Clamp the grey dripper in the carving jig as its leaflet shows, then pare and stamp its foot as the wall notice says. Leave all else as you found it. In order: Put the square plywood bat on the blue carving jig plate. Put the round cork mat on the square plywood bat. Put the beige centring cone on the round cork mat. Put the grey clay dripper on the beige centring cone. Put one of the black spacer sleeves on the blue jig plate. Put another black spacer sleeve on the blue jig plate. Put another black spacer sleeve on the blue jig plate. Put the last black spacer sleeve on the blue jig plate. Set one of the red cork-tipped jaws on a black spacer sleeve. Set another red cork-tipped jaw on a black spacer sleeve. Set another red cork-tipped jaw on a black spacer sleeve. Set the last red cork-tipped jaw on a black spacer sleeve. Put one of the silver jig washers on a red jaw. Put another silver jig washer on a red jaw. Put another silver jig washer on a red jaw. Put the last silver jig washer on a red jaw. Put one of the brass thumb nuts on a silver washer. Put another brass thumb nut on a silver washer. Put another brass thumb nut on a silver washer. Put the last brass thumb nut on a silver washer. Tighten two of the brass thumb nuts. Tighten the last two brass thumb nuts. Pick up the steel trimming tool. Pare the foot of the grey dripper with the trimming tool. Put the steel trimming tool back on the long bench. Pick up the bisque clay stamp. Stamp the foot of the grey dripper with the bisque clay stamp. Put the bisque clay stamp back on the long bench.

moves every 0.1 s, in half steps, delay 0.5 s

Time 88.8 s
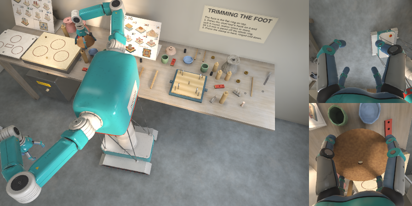C559 R365770548500600500403500478126t500426622i574500622m500573623r426500623e434709561 L333768338500600500459500591090t500552623i551500623m500448623r448500623e376706280

hold
hold
hold
B496500496
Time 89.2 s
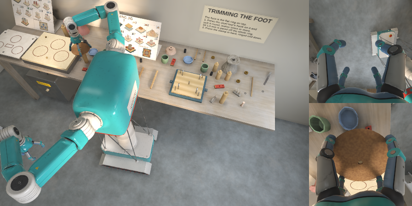C559 R360769531500600500403500478126t500426622i574500622m500573623r426500623e426712561 L333768338500600500459500591090t500552623i551500623m500448623r448500623e376706280

B488500489
B480500479
B472500470
Rt500509503i486499505m501488504r513499504 L504496501 B464500461
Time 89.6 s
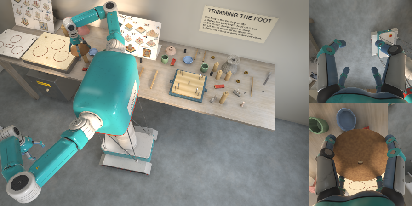C559 R360769530500600500403500478126t500426622i574500622m500573623r426500623e426712561 L333768338500600500459500591090t500552623i551500623m500448623r448500623e376706280

R504496501 L502498502 B457500452
B450500443
B444500435
R504498499 B439499426
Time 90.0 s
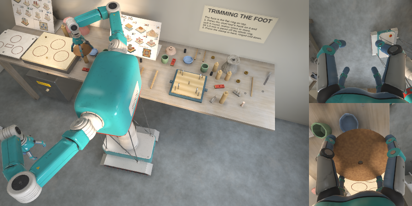C559 R370769531500600500402500481126t500426622i574500622m500573623r426500623e440712559 L337768340500600500462500592090t500552623i551500623m500448623r448500623e378706281

L500498500 B435500418
R502498500 L500498502 B432500410
R502496500500502500500 B430501406
B429500405
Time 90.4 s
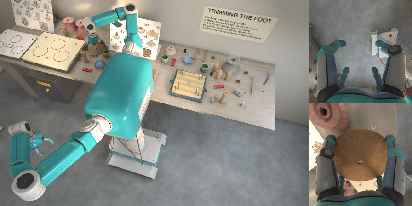C559 R397769532500600500401500490126t500426622i574500622m500574622r426500622e466712554 L346769345500600500471500596090t500552623i551500623m500448623r448500623e381706282

B429500404
B430500404
R500498500 B432500403
B436499406
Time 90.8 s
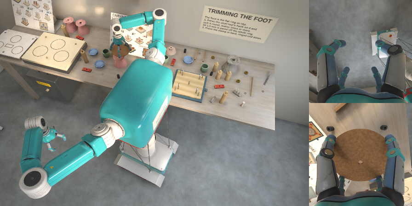C559 R449769528500600500400500509126t500426622i574500622m500574622r426500622e528711533 L364768354500600500489500599090t500552623i551500623m500448623r448500623e387706286

B440499410
B444499413
L498498500 B450499419
B457498426
